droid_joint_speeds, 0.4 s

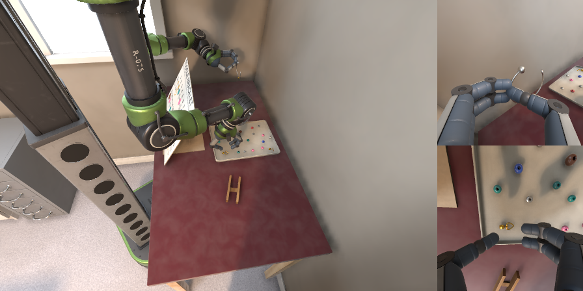R joints -1 -8 87 14 -111 23, 354 -196 39, 9 -3 -100, 93 -36 10, 32, tips 0 -25 130, 12 25 131, -12 24 131. L joints 6 14 66 65 -91 -29, 629 64 231, 63 -77 -14, -72 -51 -47, 0, tips 0 3 129, 12 -6 131, -12 -6 131. Torso joints 784. Base. Camera -38 -600 732, 42 49 -77, 78 -63 2

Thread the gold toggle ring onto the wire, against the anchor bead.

[0.05, 0.06, -0.10, 0.11, -0.03, 0.15, 0.74, 0.000, 0.000, 0.000, 0.000, 0.000, 0.000, 0.000, 0.000, 0.000, 0.00, 0.00, 0.01, 0.00, 0.00, 0.00, 1.00, 0.000, 0.007, 0.005, 0.000, -0.005, 0.003, 0.000, -0.005, 0.003, 0.000, 0.000, 0.000, 0.000]
